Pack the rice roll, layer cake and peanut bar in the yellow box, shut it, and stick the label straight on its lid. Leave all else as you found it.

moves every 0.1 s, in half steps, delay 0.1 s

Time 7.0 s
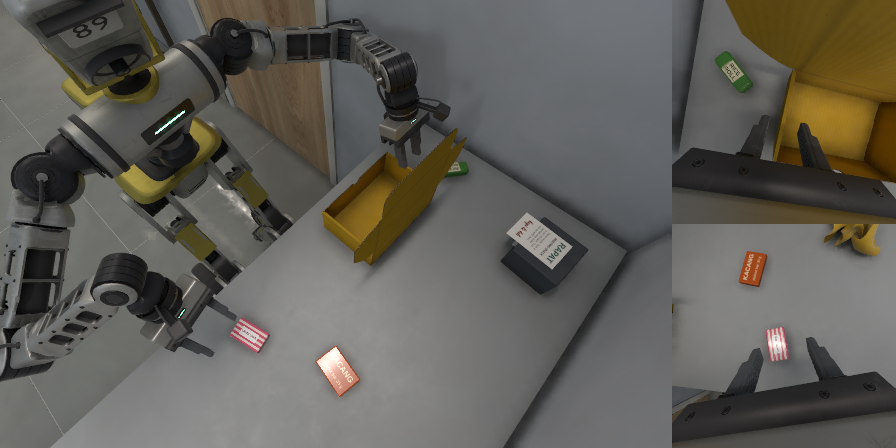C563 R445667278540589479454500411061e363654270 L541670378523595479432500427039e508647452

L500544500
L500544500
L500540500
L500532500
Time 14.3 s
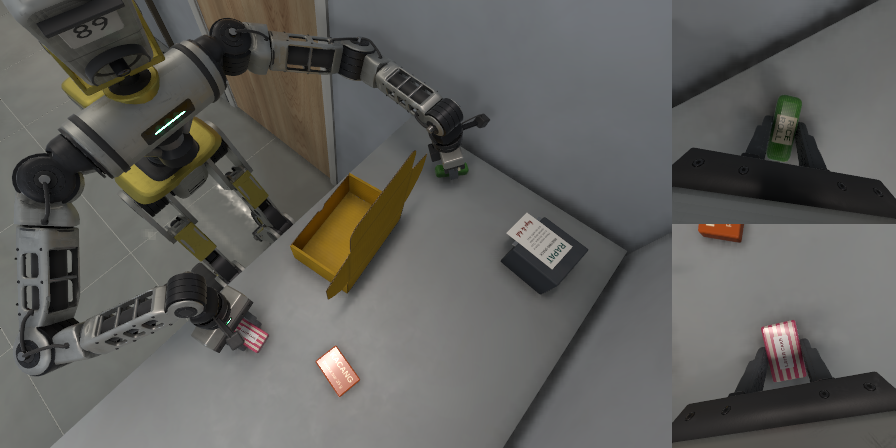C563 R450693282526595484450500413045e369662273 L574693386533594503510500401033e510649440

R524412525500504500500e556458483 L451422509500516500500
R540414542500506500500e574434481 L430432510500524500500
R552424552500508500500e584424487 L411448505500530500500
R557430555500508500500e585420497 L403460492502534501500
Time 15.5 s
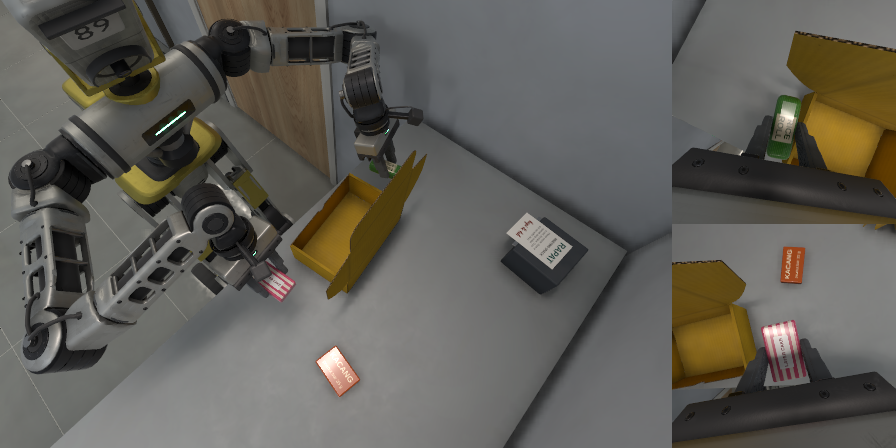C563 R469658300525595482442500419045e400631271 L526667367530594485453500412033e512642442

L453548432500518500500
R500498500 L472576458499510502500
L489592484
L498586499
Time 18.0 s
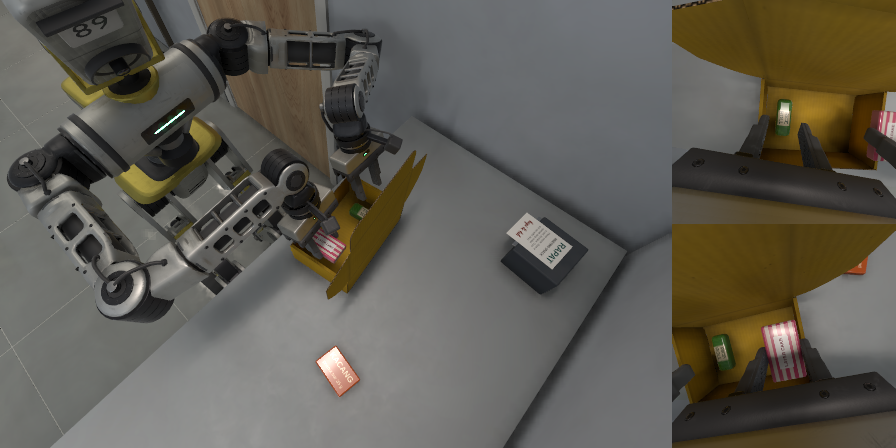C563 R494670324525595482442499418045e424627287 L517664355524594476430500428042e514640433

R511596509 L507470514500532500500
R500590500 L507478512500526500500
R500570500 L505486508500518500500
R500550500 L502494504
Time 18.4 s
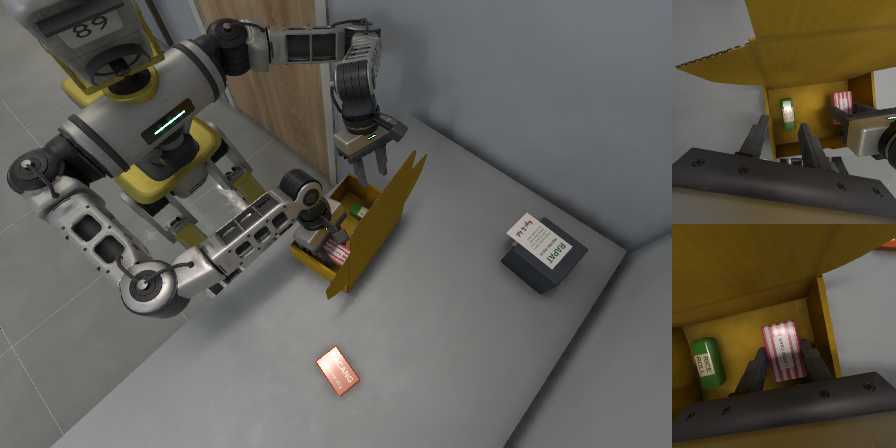C563 R497688326525595482442500418045e427637291 L518658357518594472417500445042e514637438

R500534500 L502498501500502500500
R498518499
hold
hold
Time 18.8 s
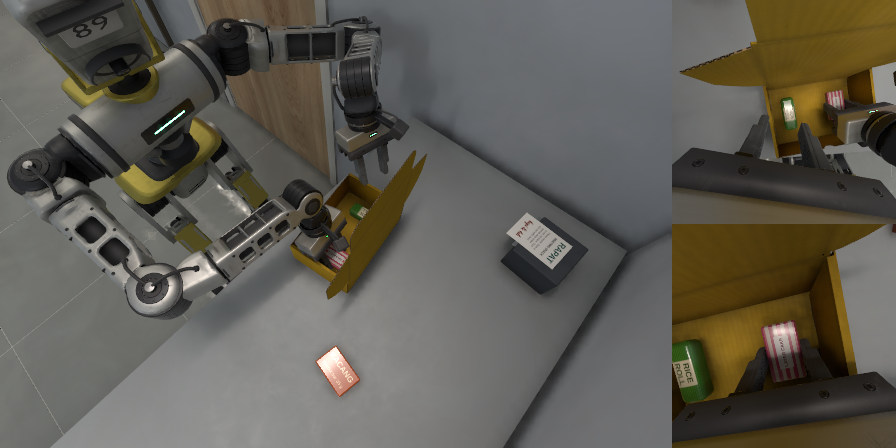C563 R497695326525595482442500418045e426641291 L519658358518594472415500447042e513637438

hold
R500500500500500500508
hold
hold
hold
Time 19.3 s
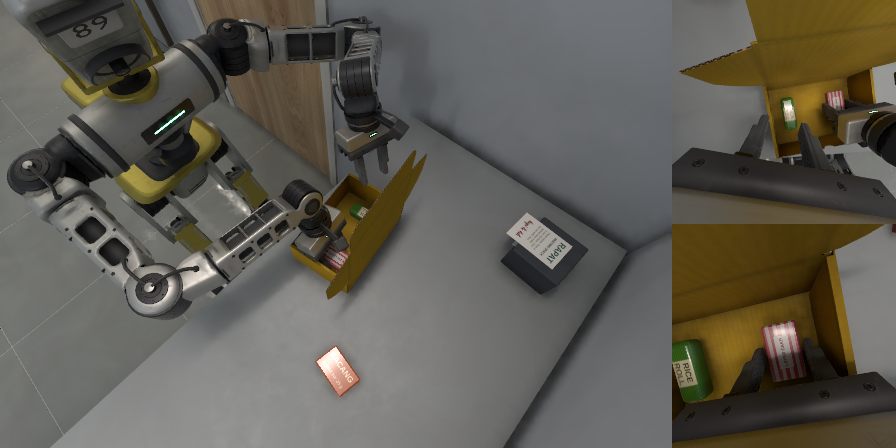C563 R497695326525595482442500418053e426641291 L519658358518594472415500447042e513637438

R500484500 L503494499500506500500
R502458501 L509484501500514500500
R500428500 L518472502498522499497
R499406502 L524464503498530499500
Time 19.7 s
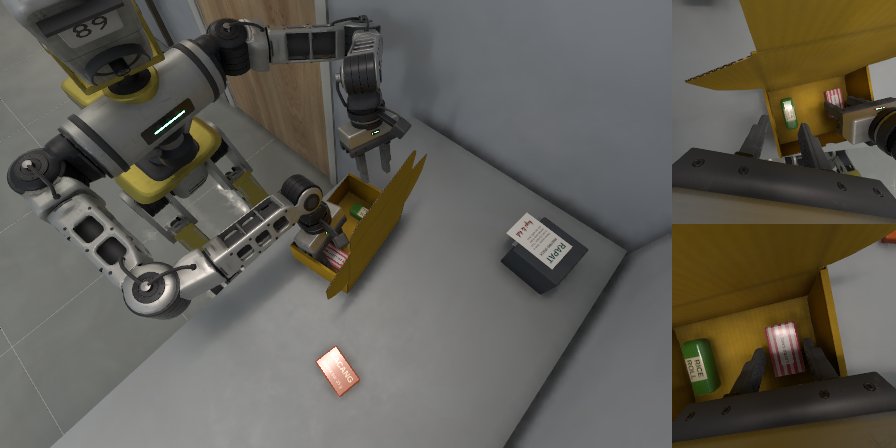C563 R497689326525595482442500418053e426639291 L520656358516594470412500453041e513636439

R492398490500502500500 L526460504500534500500
R478404474500504500500 L526462507500534500500
R462418452500506500503 L526466507500534500500
R448438436500506500500 L525472509500536500500
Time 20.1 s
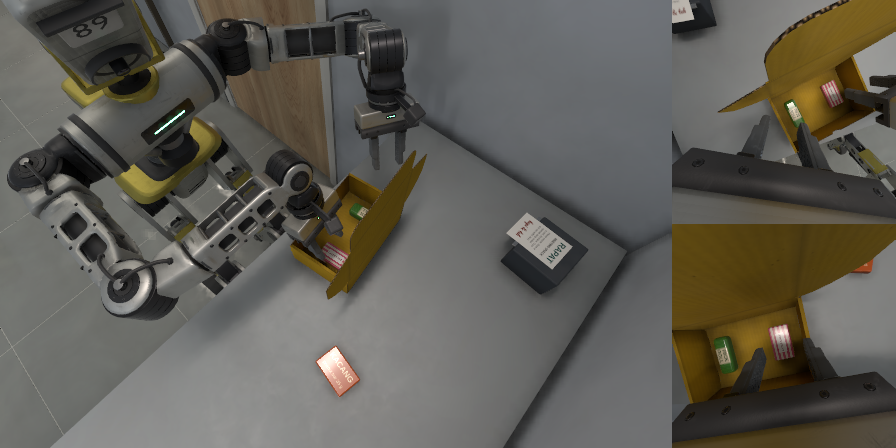C563 R493667322526595481441500420054e425629288 L525647359508594467403500476039e514633439

R442454423500508500500 L525474509498536499500
R442462416499510502500 L526480512498536499500
R447470409499512502505 L525484513500536500500e501484503
R455482403500512500500 L525488516500536500500e501480503
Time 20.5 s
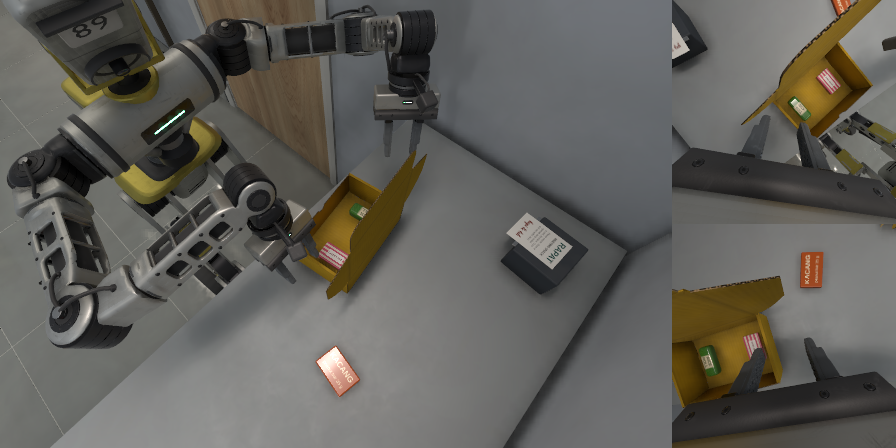C563 R481657305524595479436500424061e412624278 L531642361498594465400499504039e514631438

R473500397500514500503 L527490517500534500500e503486499
R495520400498516499500 L524496518498534499500e502490497
R519542408497516501503 L526502519498536499500
R539558420498514499500 L527506522500536500500
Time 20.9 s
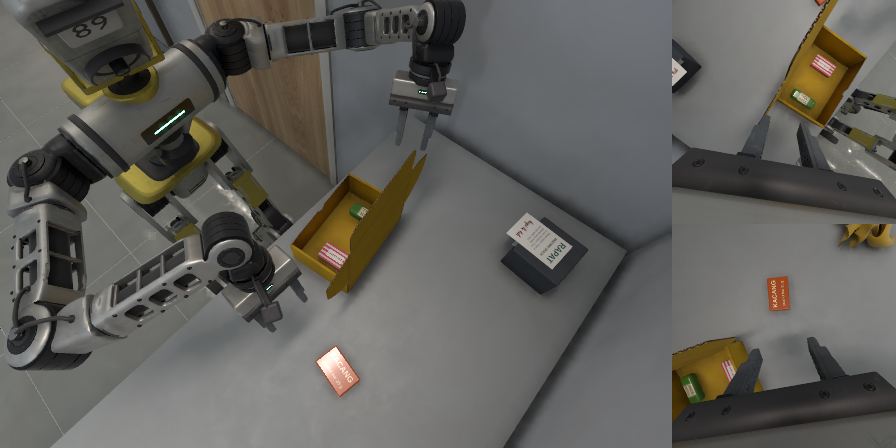C563 R477659283523595476428500431067e400625271 L536641365489593466405500530039e514628438

R554570437498512499500e510518504 L528510520500534500497e500478500
R563576453498510499500e544530524 L530514519500534500500e498478499
R564576463498510499503e553536529 L534516510498528499500e501486487
R560582469498508499500 L534524488500518500500
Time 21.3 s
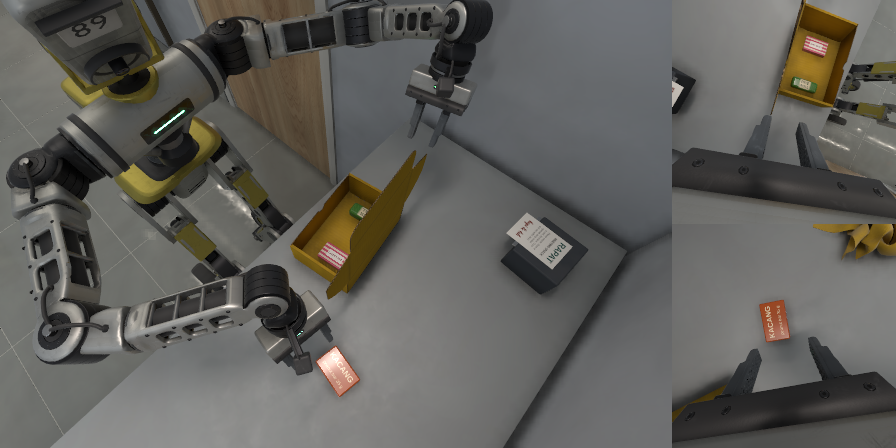C563 R488674270520594474422500438070e405630273 L543643369480593470416500554036e514625437

R545574474498506499500 L525520480
R527564484
R514544493 L503502499
hold
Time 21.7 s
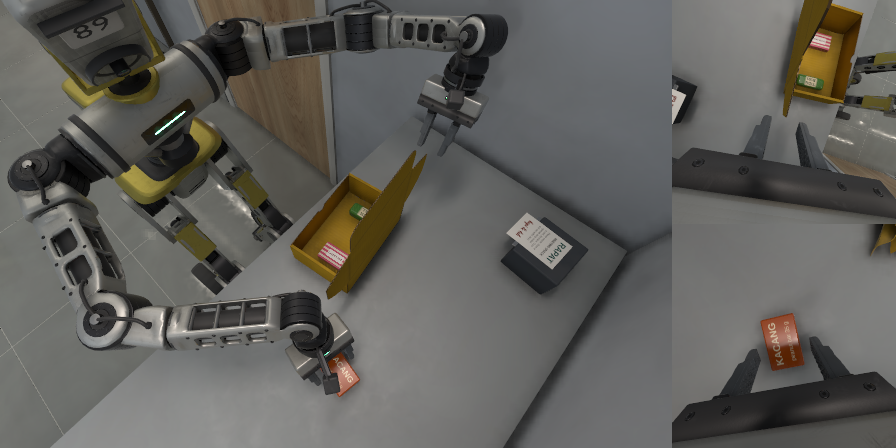C563 R496689265519594473419499441070e413637279 L547646367479593471419499558036e515624432

R503504499
hold
hold
R503510499
R504520498
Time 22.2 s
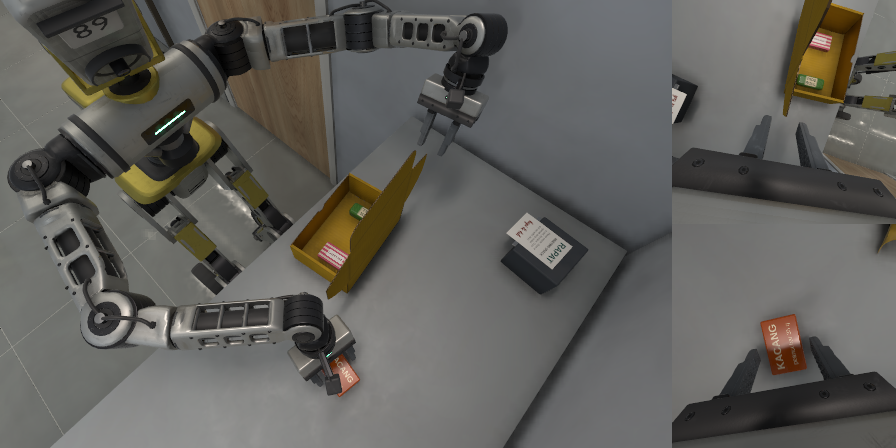C563 R497690265520594473420500441070e414638279 L547646367479593471418500558036e515624432

R503526495
R502522497
R501514498
hold
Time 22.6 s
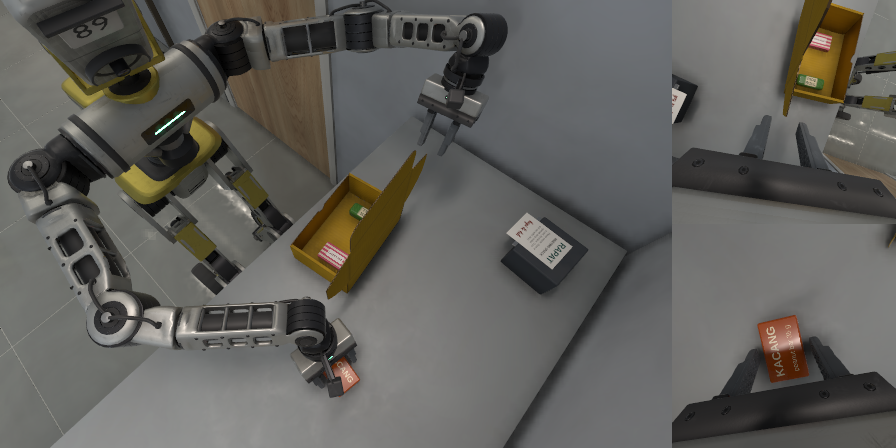C563 R497695264519594473419500441070e415640280 L547646367479593471418500558036e515624432

hold
R500498500500500500483
hold
hold
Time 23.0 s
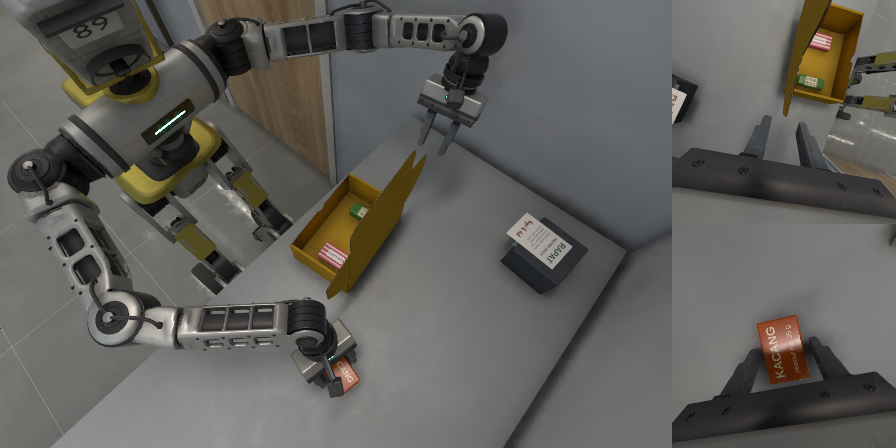C563 R498696264520594473420500441055e415640280 L547646367479593471418500558036e515624432

hold
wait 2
R499472502
R496442507
R485418516500498500500
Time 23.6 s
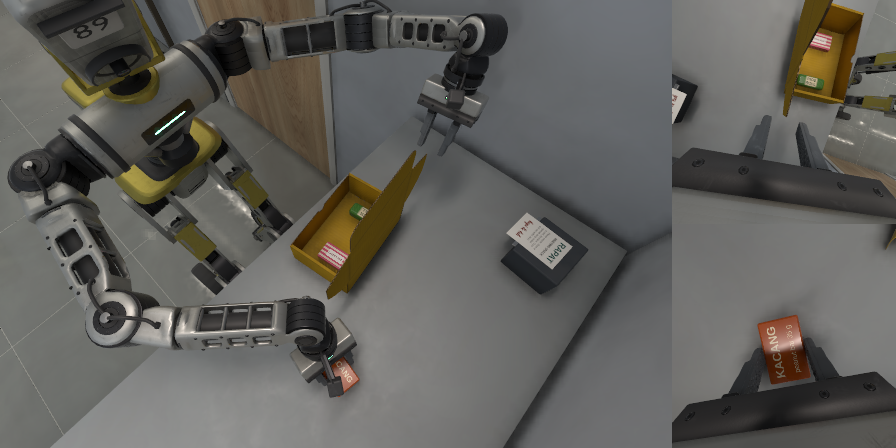C563 R497691264520594473420500441055e415639280 L547646367479593471418500558036e515624432

R470412528500494500500
R456412539500492500500
R448418548500492500500
R448426559502492501500
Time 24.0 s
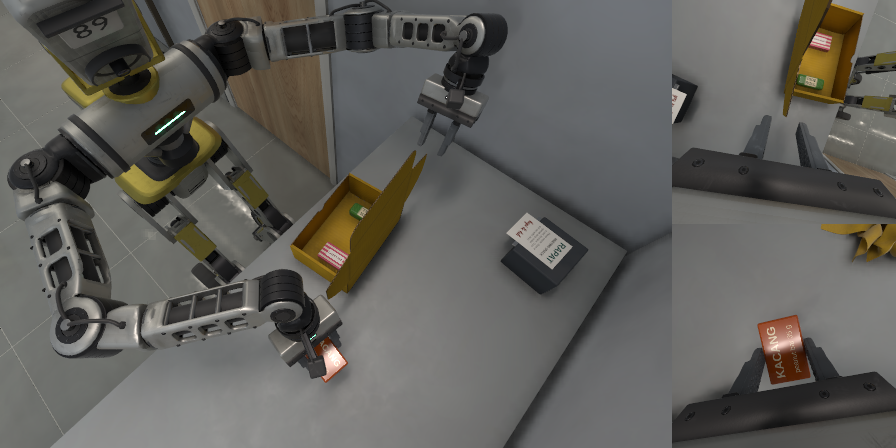C563 R490673271521594473422500437055e409631275 L547646367479593471418500558036e515624432

R455432571502490501500
R468442584502488501500
R480452594501488503500
R499468602499486502500
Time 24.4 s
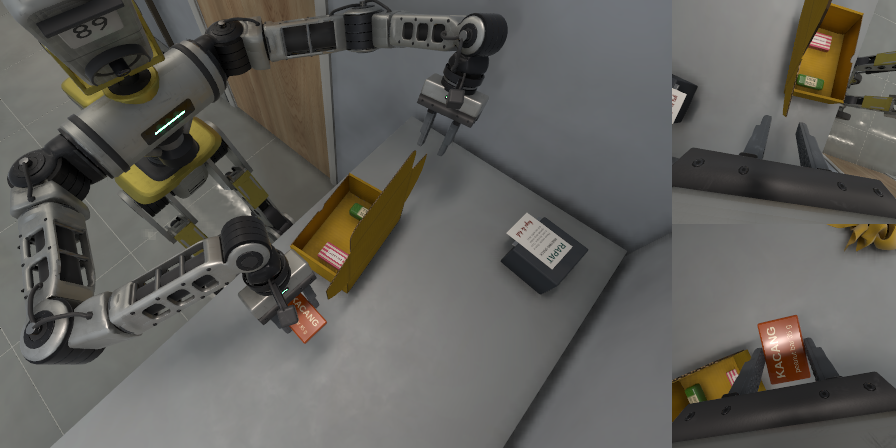C563 R482659287524594476427500431055e404625273 L547646367479593471418500558036e515624432

R516484605500486500500
R531500603502488501500
R543512601502490501500
R550522596500490500500
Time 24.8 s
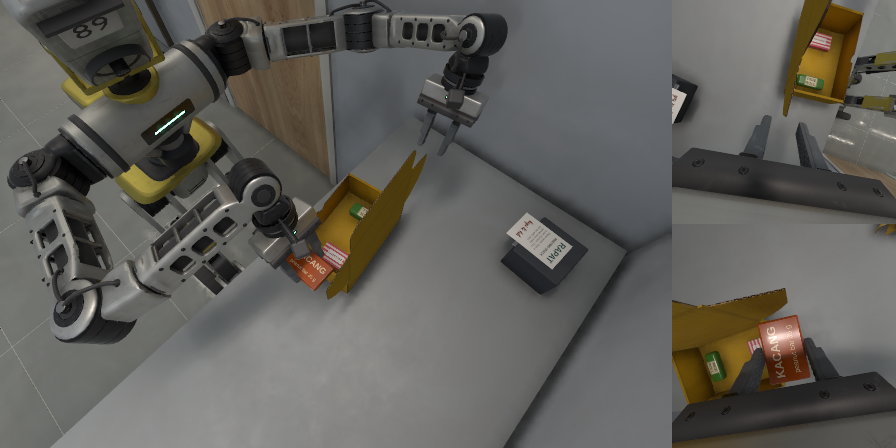C563 R486656310525594478434500425055e414622279 L547646367479593471418500558036e515624432

R554528589500492500500
R559534585500492500500
R560540581501492498500
R555554570501494498500
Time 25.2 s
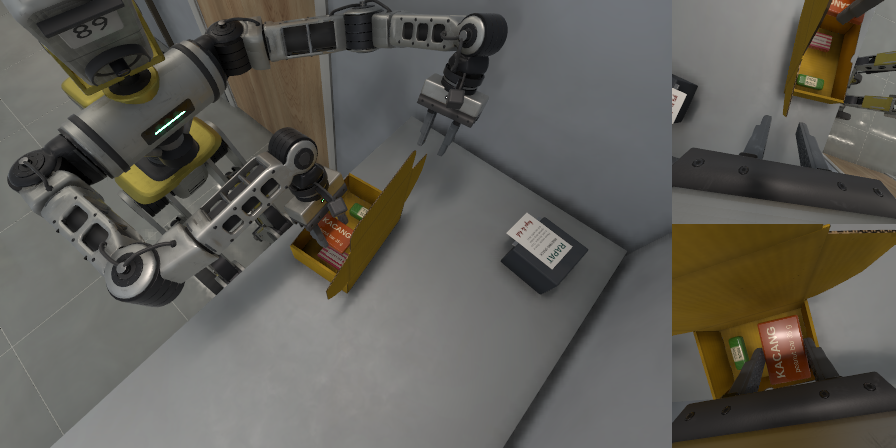C563 R499663329526594479439499421055e429624293 L547646367479593471418500558036e515624432

R544570557500494500500
R528590534
R510600514501498498500
R502590501
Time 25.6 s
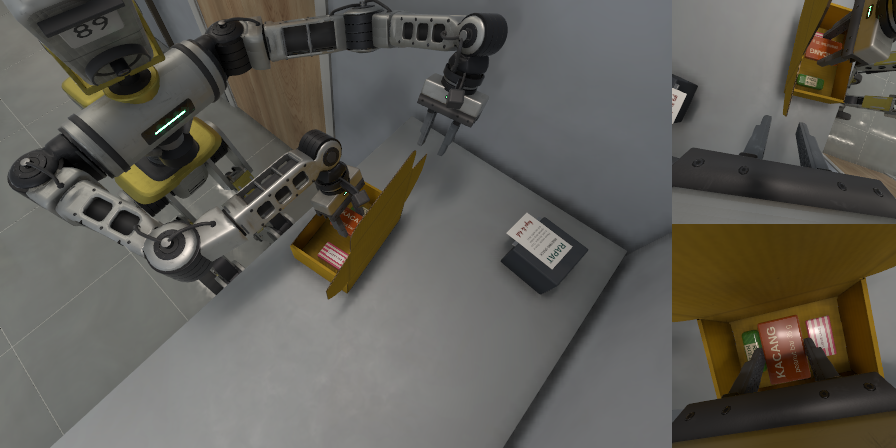C563 R507680339526594480442499419055e436630304 L547646367479593471418500558036e515624432

R500570500
R500550500
R500534500
R498516499
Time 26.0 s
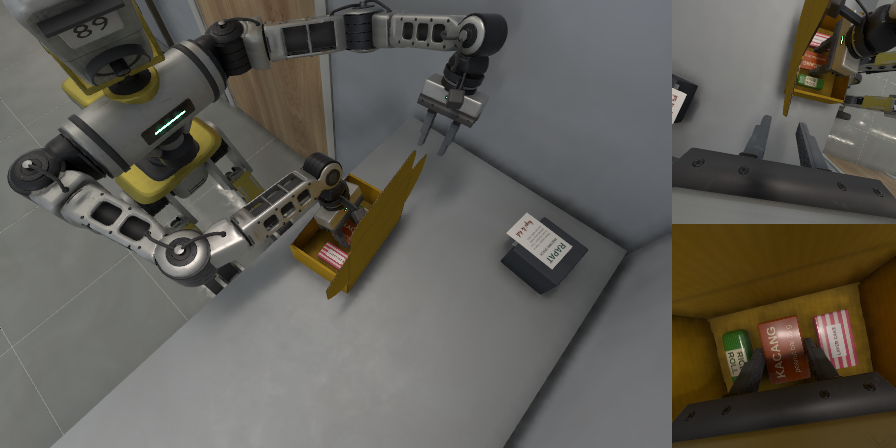C563 R507694340527594481442500419055e436639305 L547646367479593471418500558036e515624432

R498506499
hold
hold
R500500500500500500508
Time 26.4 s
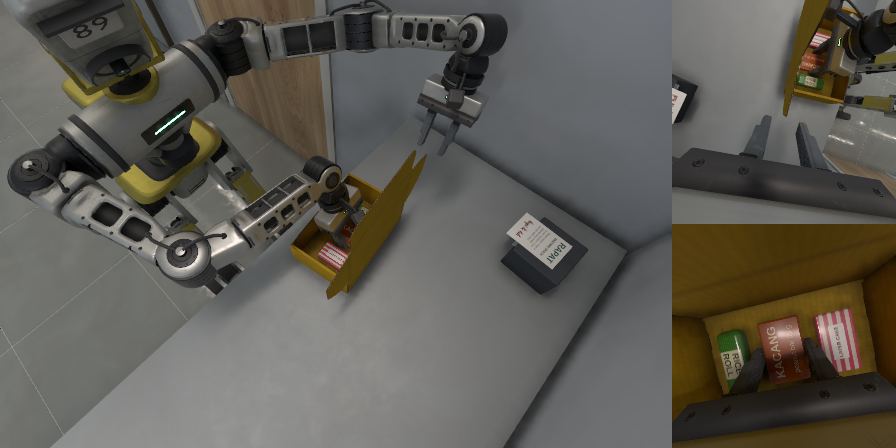C563 R507695339527594481442500419055e436640305 L547646367479593471418500558036e515624432

hold
R500494500
R500470500
R500442500
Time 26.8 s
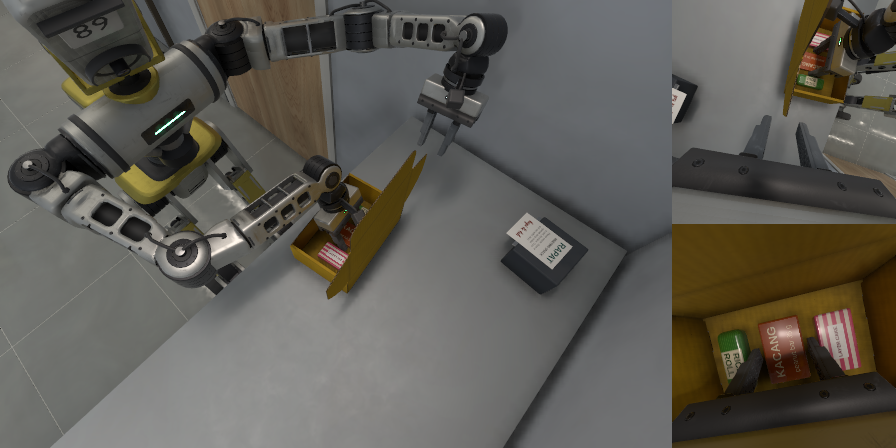C563 R507694339527594481442500419063e436640305 L547646367479593471418500558036e515624432

R500416500
R500398500500498500500
R495396497499488502500
R488408492498478503496
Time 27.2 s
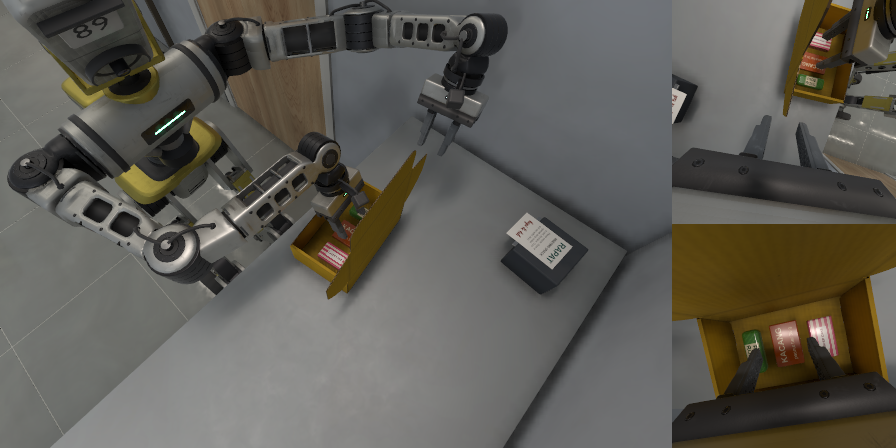C563 R507675339528594481443500418063e436631304 L547646367479593471418500558036e515624432

R483430486500470504500
R479452484500466504495
R479464484500462504500
R482466484500462504497
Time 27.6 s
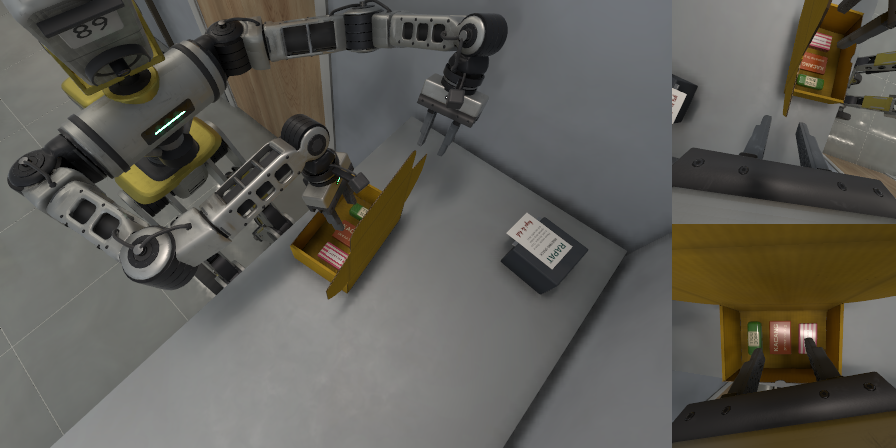C563 R503661337529595487464498407056e433623299 L547646367479593471418500558036e515624432

R482468479500462504500
R483468478500462504500
R485470476500464504500
R483472475498464506495
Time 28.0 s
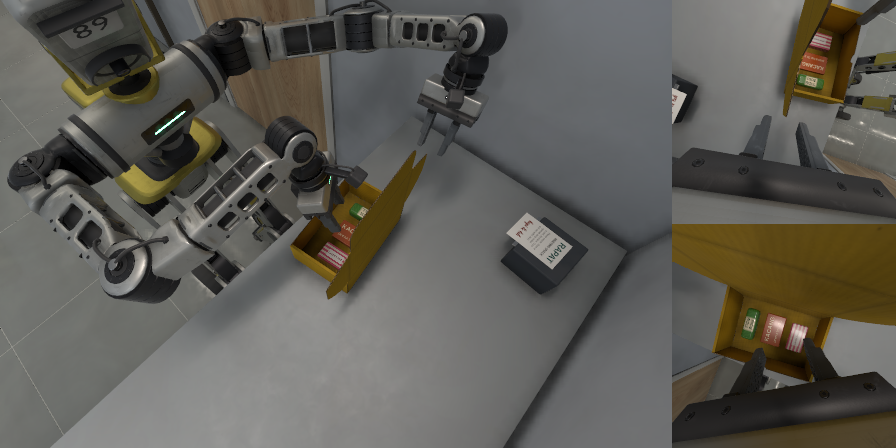C563 R499653332529596495493497400053e429620293 L547646367479593471418500558036e515624432

R484474473498462506500
R487474468500462504500
R489476465500462504500
R489476465500462504495
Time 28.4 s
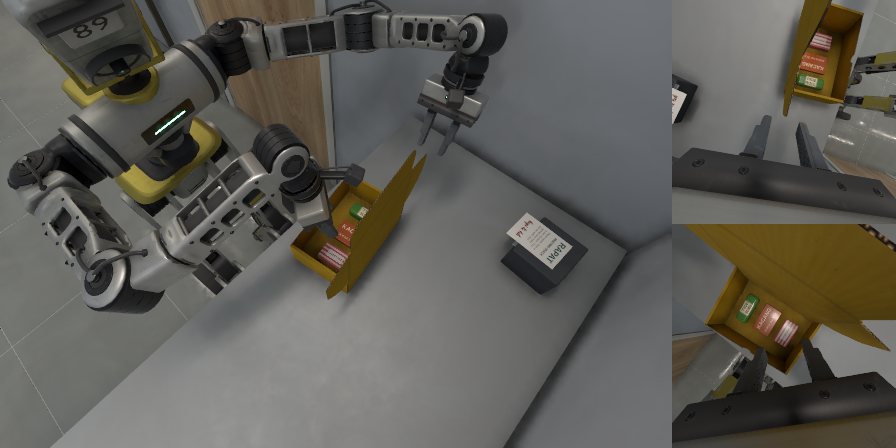C563 R495648326525597502521496402048e425618289 L547646367479593471418500558036e515624432

R489478462500462504500
R491480459500462504500
R494482454498462506500
R495484452498462506496
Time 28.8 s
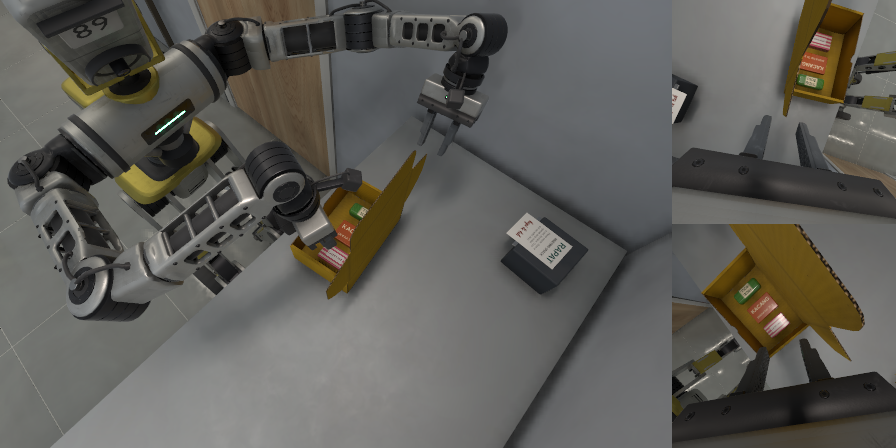C563 R493643317520598508548497413043e421617286 L547646367479593471418500558036e515624432

R496486450500462504500
R497486448498462503497
R499488445498464503500
R507492445500466504500e505478510
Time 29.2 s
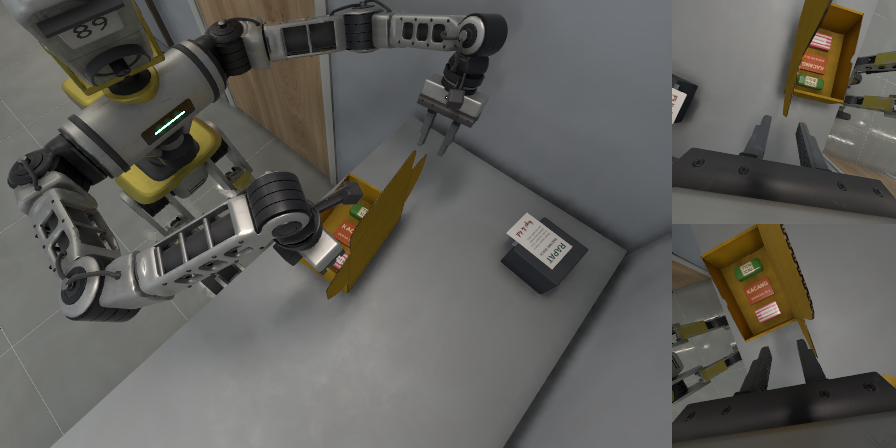C563 R493640306514598512571499430036e420615285 L547646367479593471418500558036e515624432

R520506454500474504500e515482521
R530516464499486502500
R522516481
hold
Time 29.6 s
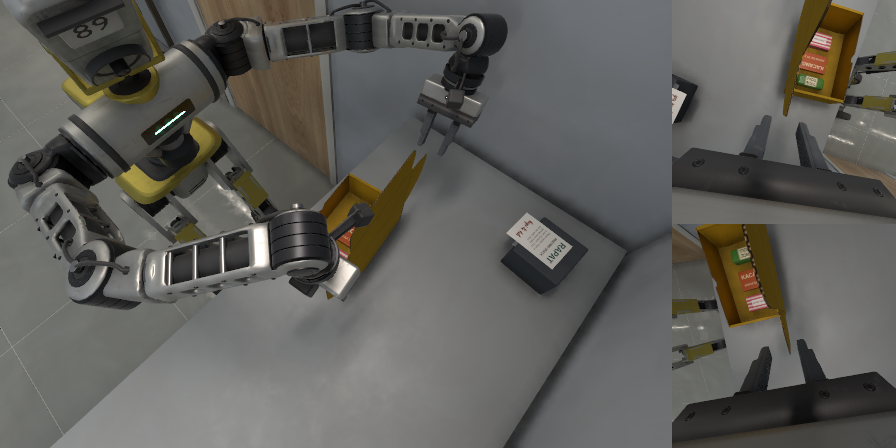C563 R497641297509598515581501442036e423612289 L547646367479593471418500558036e515624432

hold
hold
R503518502498500499492 L495522492500500500493
R504536505500500500488 L490544486500500500489
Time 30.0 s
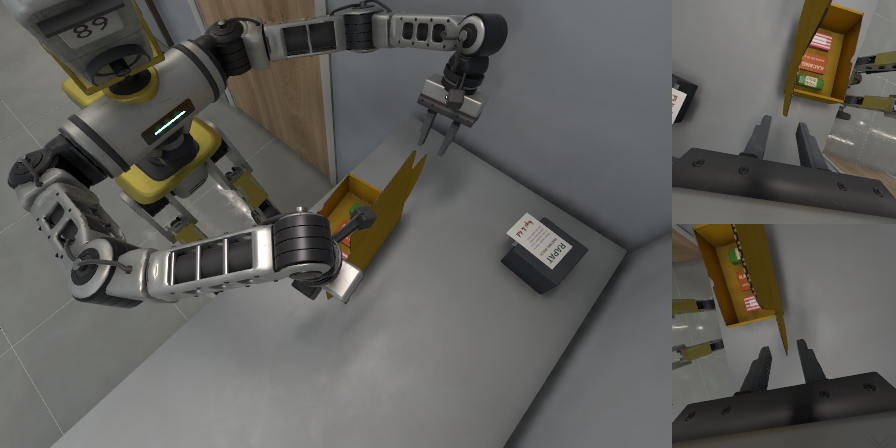C563 R497642296510599514581500442036e424612290 L547646367479593471418500558036e515624432

R504542505500500500500 L489552484
R504536505 L491542487
R502522504 L495524492
hold
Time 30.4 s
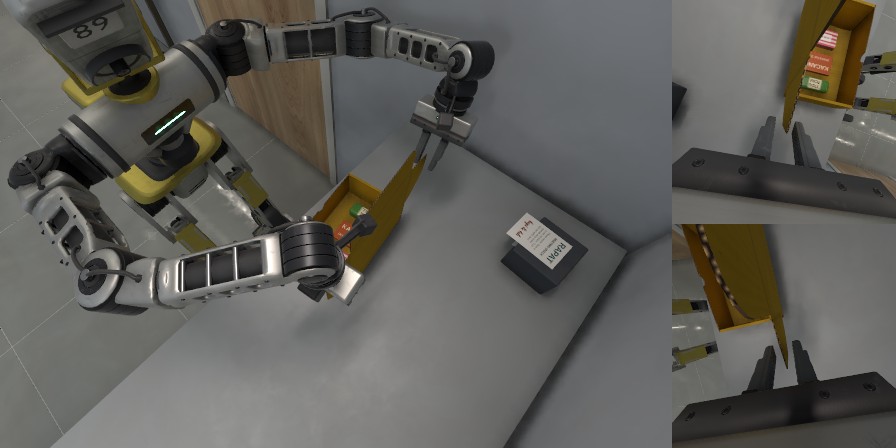C563 R498650298510599514581500442024e424617288 L545656364479593471418500558025e515629433

hold
R500500500500500500476 L498500499500500500476
hold
L500500500
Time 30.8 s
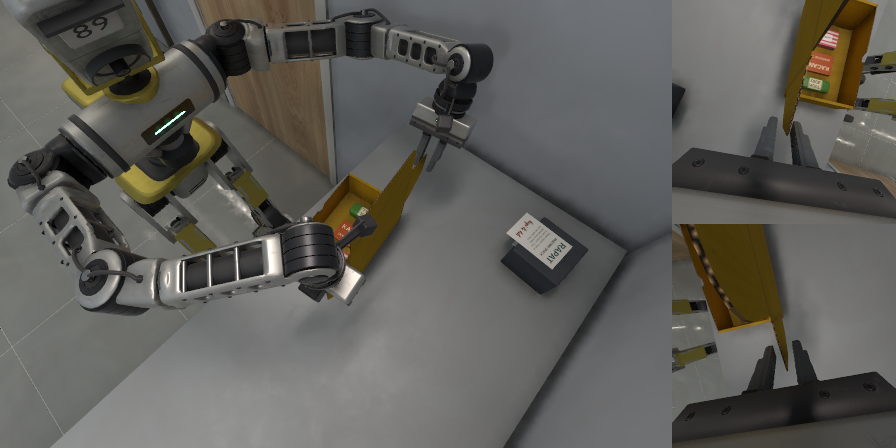C563 R498650298510599514581500442024e424617288 L545657363479593471418500558004e515629433

hold
hold
hold
hold
R496500500500508500500 L498500499498496499500
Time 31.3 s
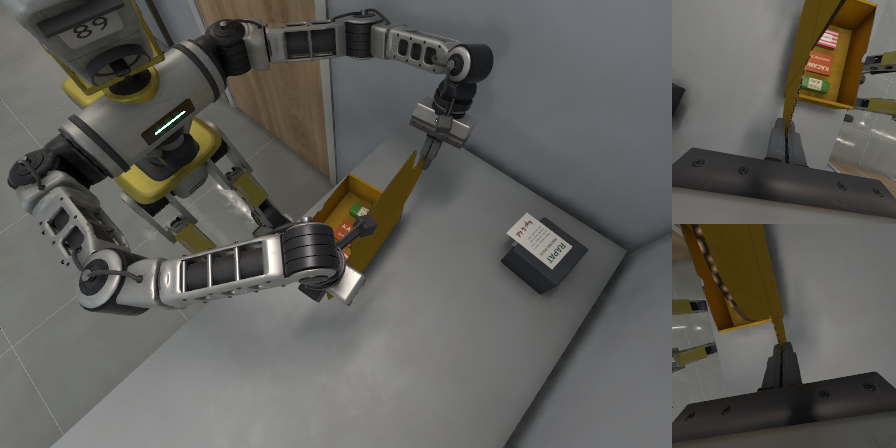C563 R498650298510599514581500442001e424617288 L545657363479593471418500558001e515629433

R491500499501516498500 L498500496498490499500
R489500498499522497500 L495500492498486499500
R488500497499526497500 L495500490498484499500
R485500498499530497500 L495500485498482499500
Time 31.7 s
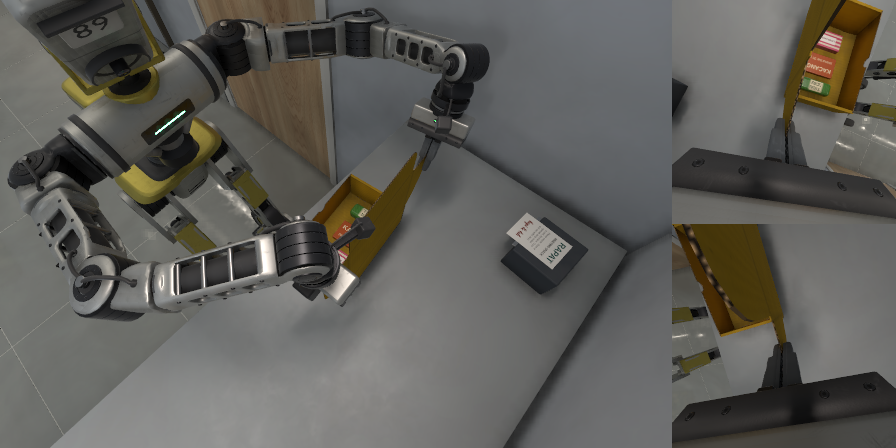C563 R497650297512599512575499434001e421618286 L544657362482593469415501553001e515630434

R483500496499534497500 L495500482498482499500
R483500496499536497500 L495500478497482498500
R483500496499536497500 L495500478497482498500
R484500495499536497500 L497500475497484498500
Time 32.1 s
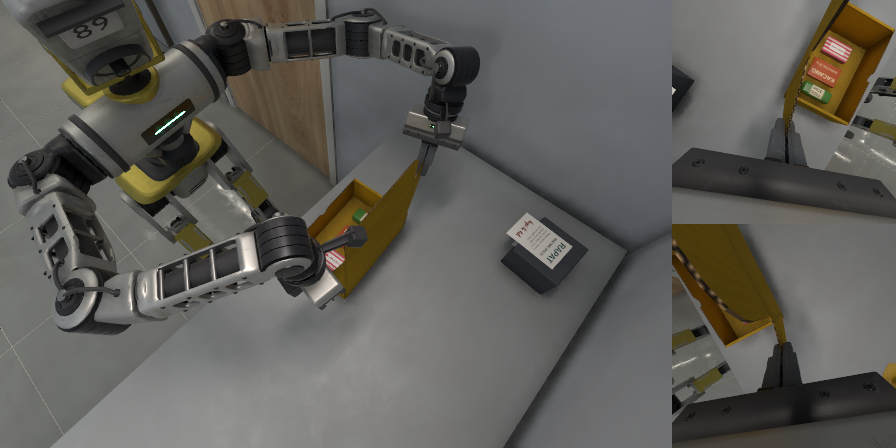C563 R493650297516598508557497418001e416619281 L543657359487593466409503541001e514630435

R486502496499536497500 L498502473498484499500
R486502496499536497500 L497502472498484499500
R486500496499538497500 L497502472498486499500
R488500497499538497500 L498502470498486499500
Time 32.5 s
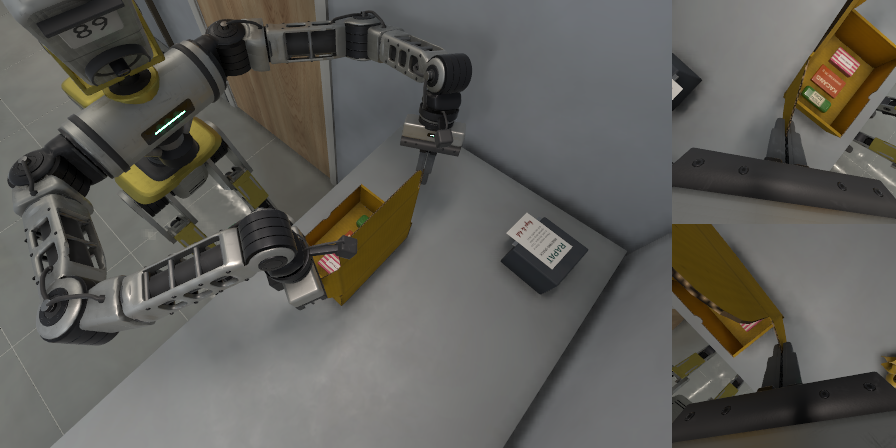C563 R490651296520598502532495405001e412619278 L543657353493592463404504529001e515631433

R490500496499536497500 L498502470497486498500
R489502498499536497500 L498502470497486498500
R489502498499536497500 L497502467497486501500
R492502497498536496500 L498502466496486500500
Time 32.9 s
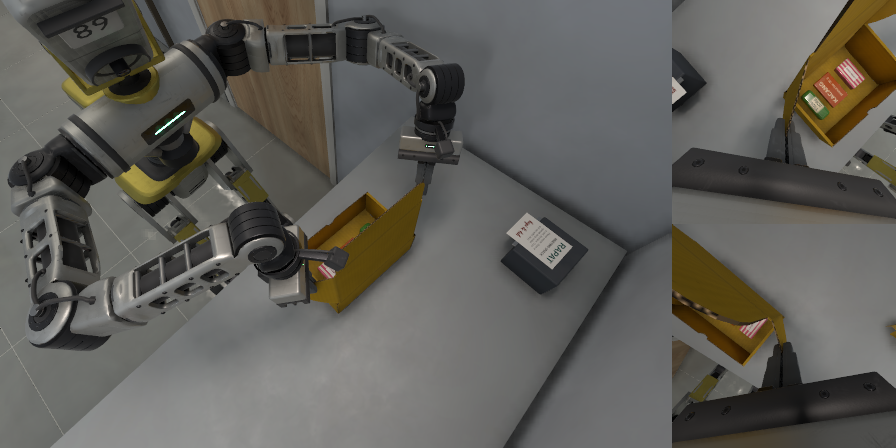C563 R487651295522598496505495400001e410619276 L542657347498592460402505518001e515631430

R492502497498536496500 L497502467497488498500
R493502500499536494500 L496502469496488500500
R494502498499536494500 L497502467496486500500
R497502498498536496500 L497504467496486500500
